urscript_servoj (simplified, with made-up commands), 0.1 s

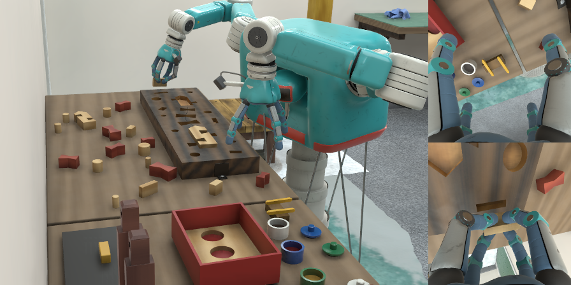R joints 105 146 -105 146 -99 73 -102, 239 -522 92, 29 -16 -94, 51 -81 29, 14, tips 0 -12 120, 14 0 122, 0 15 123, -15 0 122. L joints 84 76 -55 113 -74 101 -31, 417 282 183, 0 0 -100, 0 -100 0, 126, tips 0 73 123, 73 0 123, 0 -73 123, -73 0 123. Torso joints 318. Base. Camera 1116 1192 599, -51 -78 -36, -85 53 3
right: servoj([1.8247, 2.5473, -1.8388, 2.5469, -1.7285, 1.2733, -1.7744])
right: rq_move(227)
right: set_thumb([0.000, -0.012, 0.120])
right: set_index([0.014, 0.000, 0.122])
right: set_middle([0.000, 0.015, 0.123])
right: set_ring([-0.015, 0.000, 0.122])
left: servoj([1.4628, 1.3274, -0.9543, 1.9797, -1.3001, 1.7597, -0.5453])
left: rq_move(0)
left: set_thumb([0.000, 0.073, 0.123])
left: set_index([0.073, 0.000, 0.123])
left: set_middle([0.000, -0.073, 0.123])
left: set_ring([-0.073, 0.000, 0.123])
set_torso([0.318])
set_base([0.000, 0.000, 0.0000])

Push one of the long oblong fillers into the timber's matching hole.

right: servoj([1.8840, 2.5549, -1.8737, 2.5483, -1.7416, 1.3105, -1.7782])
right: rq_move(254)
right: set_thumb([0.000, 0.015, 0.099])
right: set_index([-0.024, 0.000, 0.086])
right: set_middle([0.000, -0.025, 0.084])
right: set_ring([0.025, 0.000, 0.085])
left: servoj([1.4631, 1.3280, -0.9540, 1.9811, -1.2999, 1.7601, -0.5446])
